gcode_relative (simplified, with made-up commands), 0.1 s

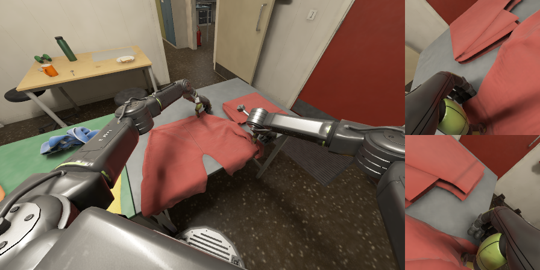R 592 -105 818, 1 1 -100, 75 -66 0, 32, tips 14 24 124, 21 70 125, 4 71 125, -13 71 122, -28 73 109. L 700 216 817, 0 0 -100, -78 62 0, 50, tips 15 -14 124, 21 -79 125, 4 -80 125, -13 -80 122, -28 -82 109. Base. Head 18 48. Camera 99 25 1330, 63 21 -74, 31 -95 0

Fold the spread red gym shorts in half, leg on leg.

T1 G91 G1 X0.0 Y0.0 Z0.0 A0.0 B0.0 C0.0 S32.5
T2 G91 G1 X0.0 Y0.0 Z0.0 A0.0 B0.0 C0.0 S50.4
